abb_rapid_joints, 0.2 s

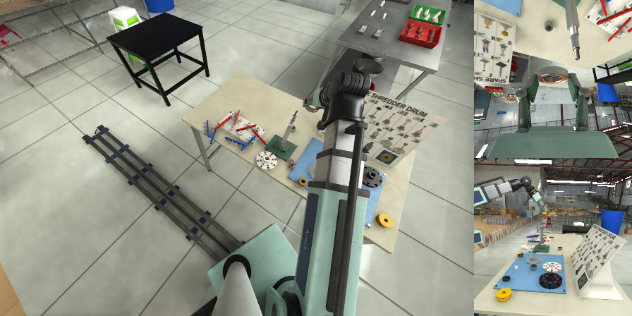R joints -45 112 58 57 3 -74 -5, 515 487 335, 40 47 -79, -77 64 -1, 54. Torso joints 668. Base. Camera -10 226 783, 26 42 -87, 85 -53 0
MoveAbsJ [-45.4,111.9,57.5,57.5,2.8,-74.1,-4.7], vmax, fine, tool0;
g_MoveTo 54.4;
Set_torso [668.4];
Set_base [0.0,0.0,0.0];

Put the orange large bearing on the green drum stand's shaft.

MoveAbsJ [-50.3,110.2,55.3,55.3,0.1,-72.3,-0.1], vmax, fine, tool0;
g_MoveTo 44.5;
